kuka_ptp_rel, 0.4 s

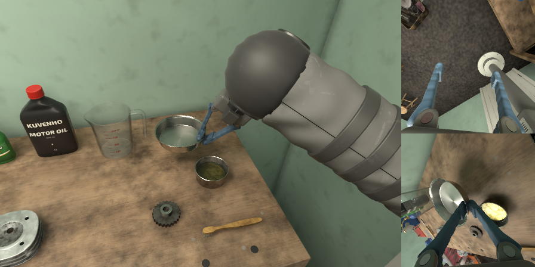R joints 114 -9 123 100 79 82 133, 593 -443 98, 49 19 -85, -80 -29 -53, 3. L joints 108 -10 76 107 23 126 35, 352 531 281, 0 0 -100, 0 -100 0, 124. Camera 303 71 619, 38 -66 -65, -85 -53 4

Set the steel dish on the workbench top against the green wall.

R: PTP_REL {A1 -8.21, A2 3.22, A3 -1.96, A4 -8.58, A5 8.27, A6 -6.20, A7 13.53}
R: GRIP(0.0)
